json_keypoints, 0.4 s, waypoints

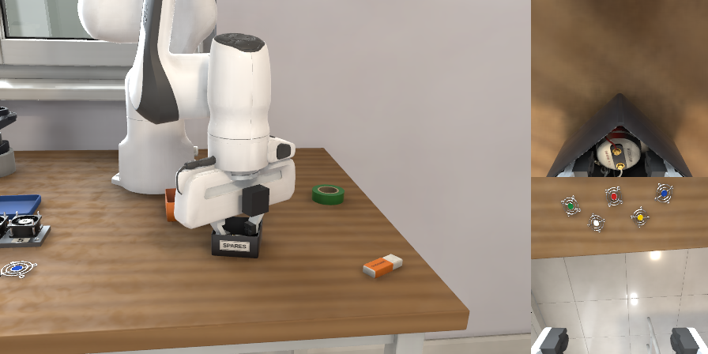R 550 104 301, 0 0 -100, 0 100 0, 80. L 349 518 27, -1 0 -100, -60 80 0, 40. Camera 1052 503 356, -94 7 -33, 7 100 3
{"right": {"points": [550.0, 104.0, 421.2, 550.0, 54.0, 301.2, 550.0, 154.0, 301.2]}, "left": {"points": [349.6, 517.5, 146.9, 330.9, 541.5, 27.0, 366.7, 493.7, 26.8]}}

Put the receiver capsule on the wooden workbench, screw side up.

{"left": {"points": [348.8, 517.9, 144.9, 331.2, 541.7, 24.8, 366.5, 493.5, 25.0]}}
